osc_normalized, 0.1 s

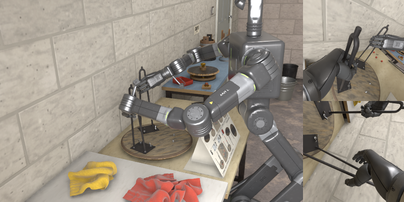R 497 -228 259, 58 -59 -56, 67 74 -8, 73, tips 15 3 124, 21 90 125, 4 91 125, -13 91 122, -27 89 109. L 513 13 241, -53 -63 -57, -80 60 8, 0, tips 16 -42 120, 21 -52 123, 4 -46 117, -12 -65 118, -27 -56 109. Base. Camera 381 1360 818, 5 -93 -37, -100 -4 -4

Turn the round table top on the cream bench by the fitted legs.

[-0.025, 0.024, 0.025, 0.000, 0.000, 0.000, -0.52, 0.000, 0.000, 0.000, 0.000, 0.000, 0.000, 0.000, 0.000, 0.000, 0.000, 0.000, 0.000, 0.000, 0.000, 0.000, 0.000, 0.000, 0.000, 0.000, 0.000, 0.000, 1.00, 0.000, 0.000, 0.000, 0.000, -0.010, 0.003, 0.000, 0.000, 0.000, 0.000, 0.000, 0.000, 0.000, 0.000, 0.000, 0.000, 0.000, 0.000]
